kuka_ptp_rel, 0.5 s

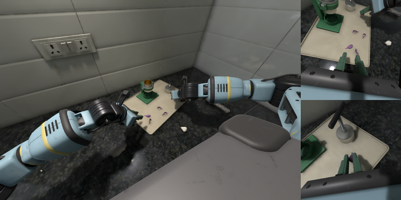R joints 100 71 -99 113 -146 58 80, 545 -416 42, 63 -19 -75, -29 -96 0, 13. L joints 89 14 -78 99 -120 56 12, 478 -127 86, 22 -64 -73, -95 -32 0, 26. Torso joints 439. Base. Head -27 45. Camera 168 -37 514, 63 -32 -71, -46 -89 0

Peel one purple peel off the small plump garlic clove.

R: PTP_REL {A1 5.77, A2 3.50, A3 -4.01, A4 1.39, A5 12.94, A6 -12.61, A7 -24.55}
R: GRIP(10.8)
L: PTP_REL {A1 0.22, A2 -0.01, A3 0.11, A4 0.19, A5 -0.02, A6 0.21, A7 0.15}
SET_torso({t1 -1.2})
